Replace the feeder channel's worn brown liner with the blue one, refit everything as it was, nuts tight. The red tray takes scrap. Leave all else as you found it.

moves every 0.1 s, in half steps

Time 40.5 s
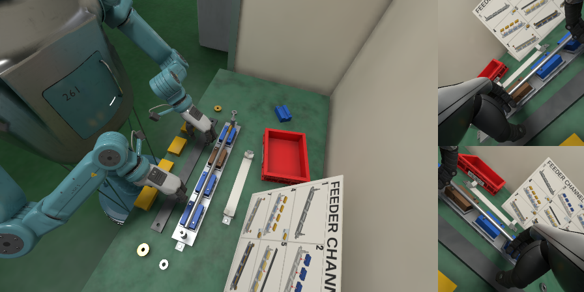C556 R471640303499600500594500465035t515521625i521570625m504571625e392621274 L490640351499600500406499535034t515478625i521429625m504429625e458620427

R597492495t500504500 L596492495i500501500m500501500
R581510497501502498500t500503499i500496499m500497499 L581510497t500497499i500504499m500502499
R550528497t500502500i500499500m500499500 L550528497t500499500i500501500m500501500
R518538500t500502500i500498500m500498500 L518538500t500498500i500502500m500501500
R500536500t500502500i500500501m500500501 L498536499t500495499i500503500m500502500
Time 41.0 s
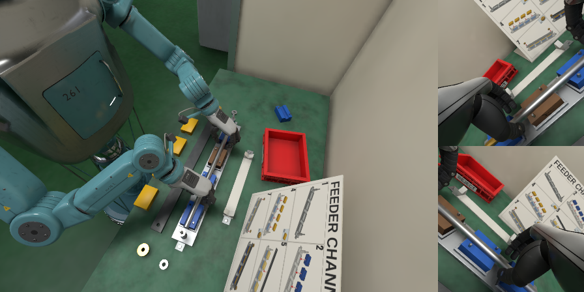C556 R488644302499600500593501465028t515525625i521568625m504568625e404619279 L507644350499600500407499535030t515476624i521432625m504431625e462616426

R498528499t501507498i500496499m500498499 L497526501t500496500m500504500
R500516500t500504500i500496500m500496500 L500516500t500492500i500508500m500509500
R500508500t500508500i500495500m500493500 L500508500t500491500i500504500m500510500
R500504500t500507501m500496501 Lt500497500i500504500m500505500
R500502500500498500500t500503500i500495500m500495500 Lt500497500i500504500m500503500
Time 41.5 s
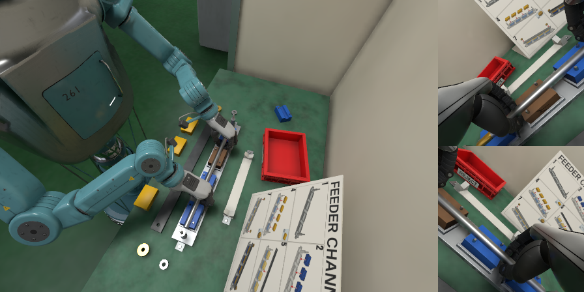C556 R488648302500600500593500464014t515533624i521562625m504562626e402620279 L507648350500600500406500535012t515467624i521439625m504441625e461617427

Rt500499500i500499500m500499500 Lt500499500i500501500m500501500
Rt500503498i500498499m500499499 Lt501494498i500503499m500502499
Rt501508497i500496498m500498498 Lt501490497i500505498m500503498
Rt501512497i500493498m500496499 Li500506498
R500496500m500496499 L500498500t501491497i500507498m500505498
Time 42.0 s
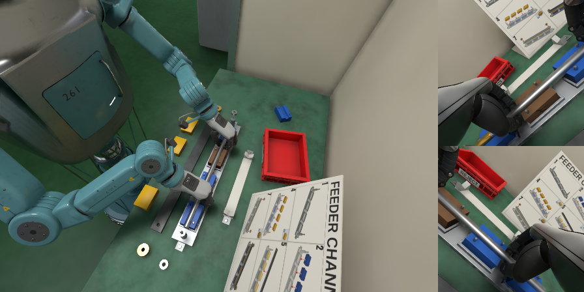C556 R488648302500600500594500465009t516535623i521559625m504560624e402620279 L506648350500600500406500535009t515465624i521441625m504441625e461618427

R500478500 L500480500e511490501
R501458498i499493498 L501458498
R516452485 L516452485
R535460468 L535460468i499505498
R557490450 L557490450
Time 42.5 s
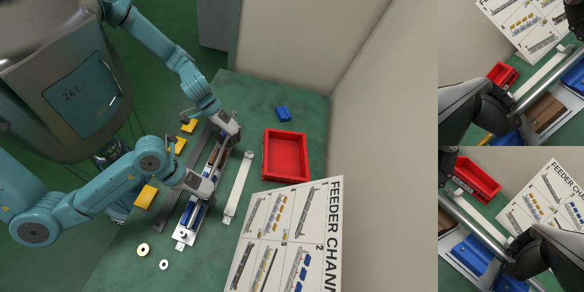C556 R492640299500600500594500465009t516536624i521559625m504560625e406617278 L510640347500600500407500535008t515465624i521442625m504442625e465614423

R569520438 L571518439
R570534436 L572534437
R565534442 L565534442
R542536463 L541536464499498497500
R516540485e502500501 L515540487
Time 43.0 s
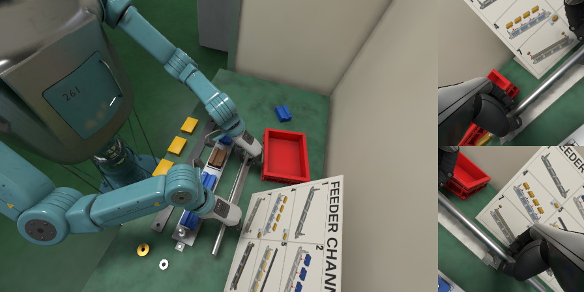C556 R508648285499600500594501465008t515536624i521559625m504560625e414611278 L526648333499600500406499535008t515465623i521442625m504442625e468607405

R501532498e494506499 L501532498499500497500
R498518499t500508497i500495498e496504500 L499518502t500493498i500504499m500503499
Rt500503499i500498499m500499499 L500506500t500497500i500502500m500501500
Rt500499500i500501500m500501500 Lt500501500i500499500m500499500
Rt500499500i500502500m500502500 Lt500501500i500499500m500499500
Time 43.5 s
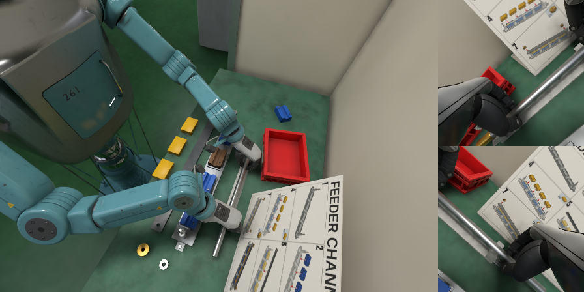C556 R508652284500600500594500465011t515534624i521560625m504560625e414611279 L527653333500600500406500535011t515466624i521441625m504441625e467608405

Rt500498500i500502500m500502500 Lt500502500i500498500m500498500
Rt500498500i500502500m500503500 Lt500502500i500498500m500498500
Rt500495500i500505500m500505500 Lt500505500i500495500m500494500
Rt500492500i500507500m500507500 Lt500507500i500493500m500492500
Li500493500
hold
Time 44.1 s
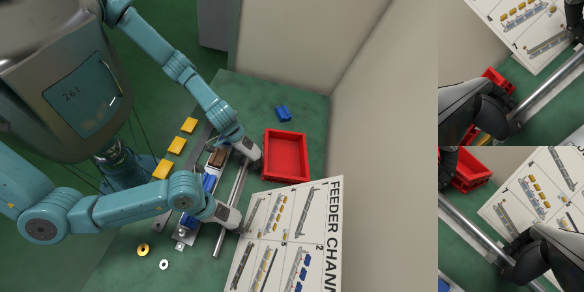C556 R508652284500600500594500465026t515527624i521567625m504568625e414611278 L527653333500600500406500535025t515473624i521433625m504433625e467608405

R500498500 L500498500
R500492500 L500488500
R500484500 L500474500
R500470500 L500458500
R496458500t500497500i500503500m500503500 L497448501t500503500i500497500m500497500
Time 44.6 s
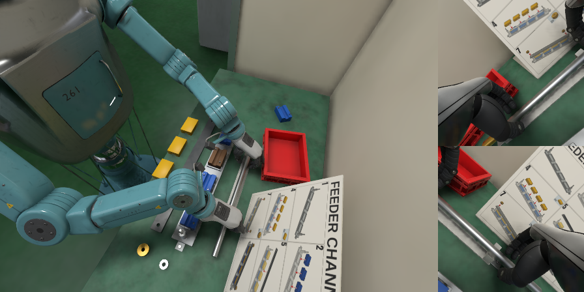C556 R508649284500600500594500465028t515525624i521568625m504569625e414611278 L527647333500600500406500535028t515474624i521431625m504432625e468607405

R473446496t500491500i500509500m500508500 L474454508t500509500i500492500m500492500e507498519
R445438489t500486500i500514500m500513500 L445470514t500514500i500487500m500487500e497514530
R427430485t500487500i500513500m500512500 L422484520t500516500i500484500m500484500
R421428485 L413494520i500489500
R425430484i500503500 L417504520
